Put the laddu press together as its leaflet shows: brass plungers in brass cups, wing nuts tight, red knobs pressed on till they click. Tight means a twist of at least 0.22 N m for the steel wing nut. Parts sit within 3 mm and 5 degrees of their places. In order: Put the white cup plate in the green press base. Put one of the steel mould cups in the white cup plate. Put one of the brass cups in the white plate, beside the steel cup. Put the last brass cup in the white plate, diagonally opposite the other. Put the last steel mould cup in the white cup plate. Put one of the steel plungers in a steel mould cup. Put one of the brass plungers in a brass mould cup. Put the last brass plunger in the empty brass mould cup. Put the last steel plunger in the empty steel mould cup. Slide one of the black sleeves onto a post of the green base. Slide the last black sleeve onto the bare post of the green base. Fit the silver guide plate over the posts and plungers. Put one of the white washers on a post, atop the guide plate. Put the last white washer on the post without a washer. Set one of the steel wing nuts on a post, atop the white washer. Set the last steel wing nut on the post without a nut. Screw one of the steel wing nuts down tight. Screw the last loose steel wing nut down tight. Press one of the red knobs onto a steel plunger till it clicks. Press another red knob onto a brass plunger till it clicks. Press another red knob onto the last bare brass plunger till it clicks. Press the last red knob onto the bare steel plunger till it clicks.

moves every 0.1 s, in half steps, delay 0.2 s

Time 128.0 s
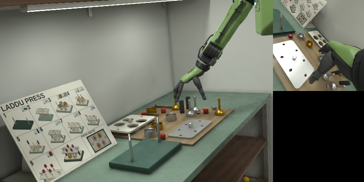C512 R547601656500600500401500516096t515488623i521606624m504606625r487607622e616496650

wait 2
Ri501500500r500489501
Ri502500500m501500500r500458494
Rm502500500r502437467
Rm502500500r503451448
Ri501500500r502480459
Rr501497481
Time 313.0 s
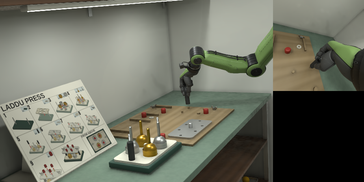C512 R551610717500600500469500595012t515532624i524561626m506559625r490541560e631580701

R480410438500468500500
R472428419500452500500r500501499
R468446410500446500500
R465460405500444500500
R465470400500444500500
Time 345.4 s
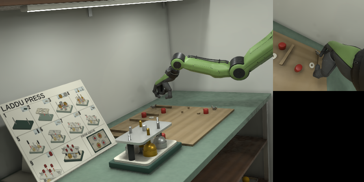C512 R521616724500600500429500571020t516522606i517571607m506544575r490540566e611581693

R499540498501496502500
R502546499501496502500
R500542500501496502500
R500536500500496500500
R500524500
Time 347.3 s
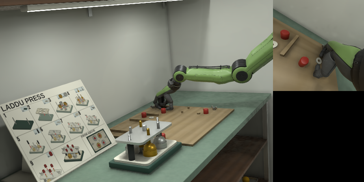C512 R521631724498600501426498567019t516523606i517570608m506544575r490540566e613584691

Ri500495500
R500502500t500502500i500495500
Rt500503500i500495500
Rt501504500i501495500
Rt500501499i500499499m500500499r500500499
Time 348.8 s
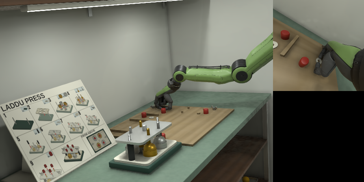C512 R521631724498600501426498567008t518530606i518563608m506544568r490540560e613584691

R500456500500504500500
R498440501500504500500m500501498r500501498
R497428500500504500500
R493412500499504498500
R487402499
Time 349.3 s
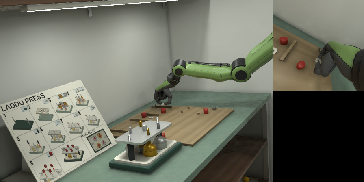C512 R521622724498600502427498568008t518530607i518563608m506544564r490542557e612583692

R474402501500496500500
R458412503500490500500
R445438502500484500500
R442468502500482500500
R452488502500484500500
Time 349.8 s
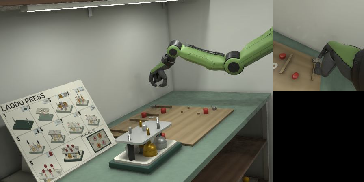C512 R517600724498600501427498568008t518530607i518563608m506545563r490542556e604572693

R465496503500488500500
R481500501
R490500500501496502500
R494500499
hold
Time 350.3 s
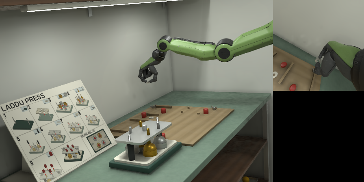C512 R504594725499600501419499558008t518530607i518563608m506545563r490542556e595557690

hold
hold
B500500502
B500500510
B500500522
R498500497 B500500534
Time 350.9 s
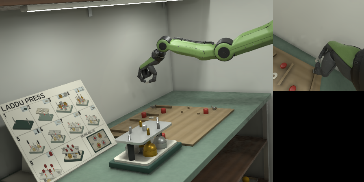C512 R504594725498600501418498557008t518530607i518563608m506545563r490542556e595557690

B500500545
R500500496t498503498i501494497r500501500 B500500554
R501500497500500500500 B500500563
R501500497 B500500569
B500500575
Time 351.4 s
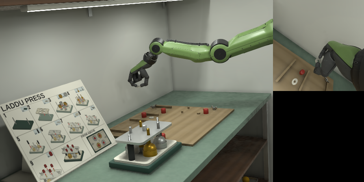C512 R490594700498600501411498546008t518530607i518563608m506545563r490543556e585556677

B500500578
R501498497 B500500581
B500500582
B500500580
R500500500 B500500576
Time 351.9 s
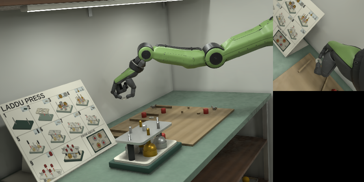C512 R475594643498600500402498520008t517530607i518563608m506545563r490543556e572557646

B500500571
B500500565
B500500557
R500500502 B500500548
B500500538
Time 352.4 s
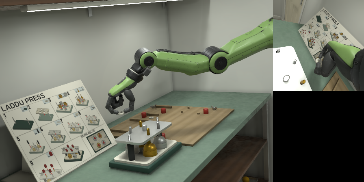C512 R475594584498600500400498493008t517530607i518563608m506545563r490543556e568557614

B500500526
R500500502 B500500515
R497500504
hold
hold
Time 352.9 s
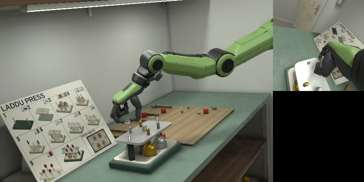C512 R481594558498600500402498480008t517530607i518563608m506545563r490543556e569557600

hold
R502498498
hold
hold
hold
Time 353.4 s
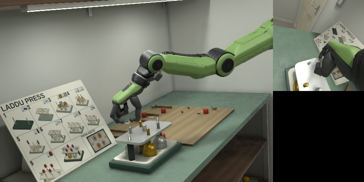C512 R480594559498600500402498480008t517530607i518563608m506545563r490543556e569556600

R503500494
R504502491500498500500
R504514491
R503524493500498500500
R503526496
R500518498
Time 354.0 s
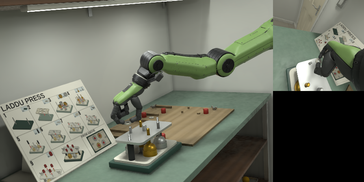C512 R481595557498600499402498480008t517530607i518563608m506545563r490543556e569557599

hold
hold
hold
hold
hold
R500502498t500502498
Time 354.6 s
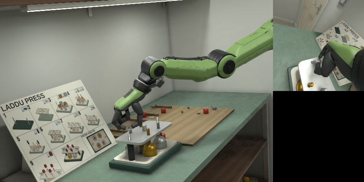C512 R481599557498600499402498479008t517530607i518563608m506545563r490543556e570558599

R501504496498502500500
R501506494496504499500
R500506492496504499500
R500506492496504499500
R500506492496504499500
R500508492496502499500
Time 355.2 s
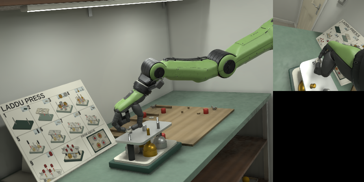C512 R481600555499600497402498481008t517530607i518563608m506545563r490543556e570558598

R501508494
R500510498
R500510500
R500510500
R502512500
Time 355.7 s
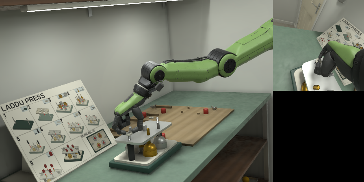C512 R481603554499600495402498483008t517530607i518563608m506545563r490543556e570557597

R502512500
R500512500
R500512500
R500510500
R500510500
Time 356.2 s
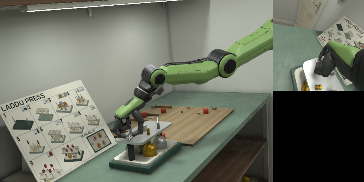C512 R481606554499600495402498483008t517530607i518563608m506545563r490543556e570557597

R500510498
R500508498
hold
hold
R500502500t500502499i501495498
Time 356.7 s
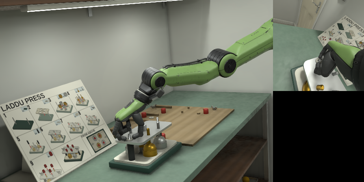C512 R481608554499600494402498482008t517530607i518563608m506545563r490543556e570557597

R500500500t500501500i500498500
R500498500t500499500i500501500
R500494500t500497500i500502500
R500488500t500496500i500504500
R502478502t500493500i499508500m500499504r500498504
R502468511500504500500m500499507r500497506
R507462526500510500500i499504499m500499507r500497507
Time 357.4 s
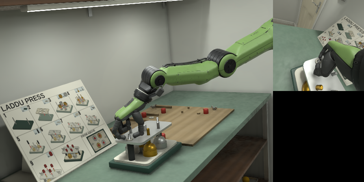C512 R481606554499600495402498482014t517526607i518566608m506545563r490543556e570557597

R517464552502518498500m500500506r500499506
R523472580502528498500m500500504
R529482603502536498500
R534490619504542499500r500500501
R536496623505548497500t500501500m500500501
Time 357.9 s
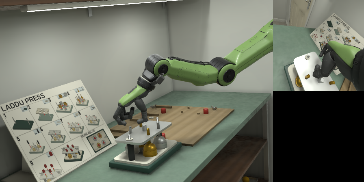C512 R484598564499600496400499495020t517522607i517571607m506543573r490540565e571566605

R536498621503552496500
R532502610503550496500
R528506599503548496500
R522510579503540496500
R517512558502532498500
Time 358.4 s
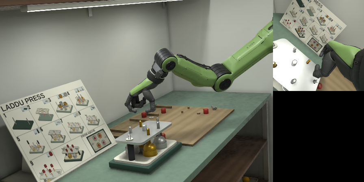C512 R494597597499600499409499540020t517522607i517571607m506543574r490540566e573576626

R511516537502520498500
R506516522502512498500
R502510509
hold
R500500500500500500500
